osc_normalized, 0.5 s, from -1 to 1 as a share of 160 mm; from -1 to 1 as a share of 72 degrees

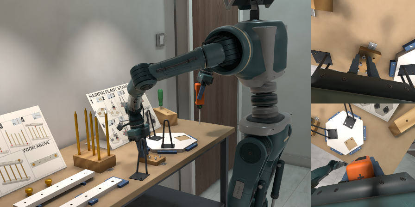R 385 -170 214, 24 20 -95, 65 -76 1, 42. L 424 259 39, -21 -2 -98, 8 -100 0, 22. Base. Camera -540 1491 647, 57 -79 -24, -82 -58 -4

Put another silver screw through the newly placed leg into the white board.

[0.000, 0.000, 0.000, 0.000, 0.000, 0.000, 0.42, 0.001, -0.001, -0.002, 0.000, 0.000, 0.000, 1.00, 0.000, 0.000, 0.000]
